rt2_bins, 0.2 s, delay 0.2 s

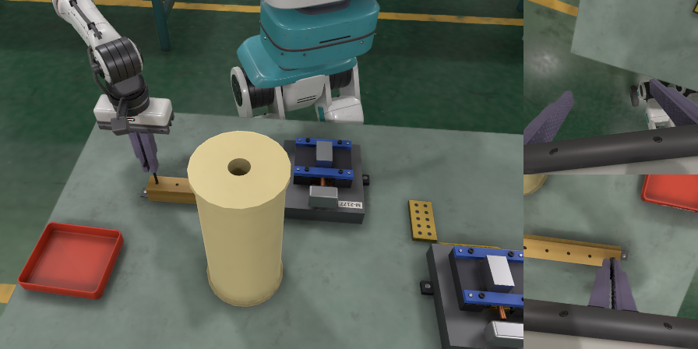R 307 -492 111, -2 1 -100, -44 -90 0, 4. L 398 362 293, 0 0 -100, 0 -100 0, 128. Base. Camera 952 -484 790, -61 22 -76, 34 94 0

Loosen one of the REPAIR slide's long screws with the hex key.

0 128 128 133 128 128 128 255 128 128 128 128 128 128 0 128 128 128
